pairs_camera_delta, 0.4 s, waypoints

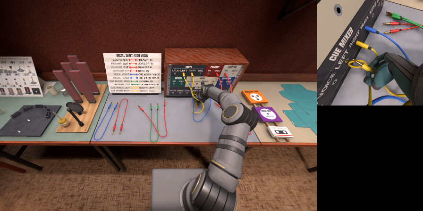R 268 -40 931, -55 8 83, 77 44 47, 0, tips 15 32 90, 17 51 91, 5 38 53. Base. Head 0 49. Camera 709, 0 -66 -75

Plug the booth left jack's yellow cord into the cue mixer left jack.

position x=-12 y=+1 z=+8 rotation rx=-3.5 ry=+1.8 rz=+3.4 thumb thumb_x=+2 thumb_y=+9 thumb_z=-5 index index_x=+1 index_y=-9 index_z=-5 middle middle_x=+0 middle_y=-1 middle_z=+1 | base forward=+0 left=+0 turn_left=+0.0
